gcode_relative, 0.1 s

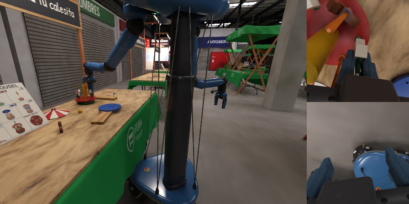R 42 -562 771, 0 0 -100, -98 18 0, 94. L 596 505 895, 0 0 -100, -46 -89 0, 16. Base. Camera -838 506 1168, 87 -39 -28, -41 -91 1

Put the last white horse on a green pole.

T2 G91 G1 X0.0 Y0.0 Z-2.8 A0.0 B0.0 C0.0 S0.0
